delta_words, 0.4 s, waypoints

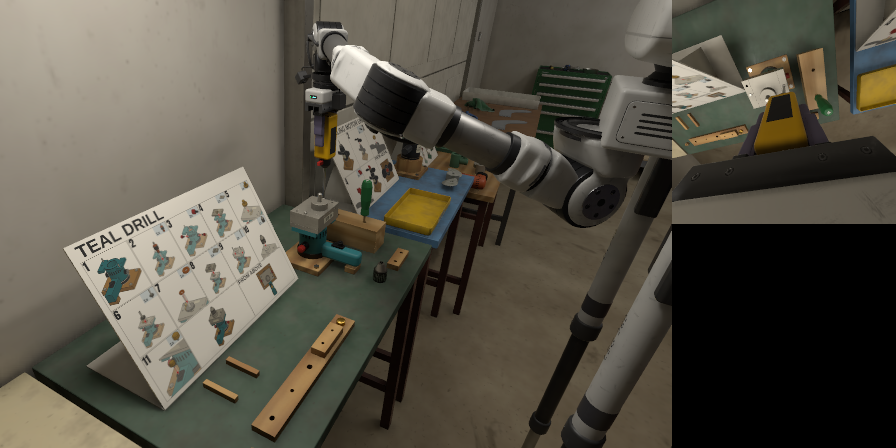R -12 277 963, 1 100 0, 49 0 87, 42. Base. Camera 593, 3 47 88, 100 -5 0

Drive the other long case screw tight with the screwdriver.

R down 4 tipaway 0 close 10 B500500500
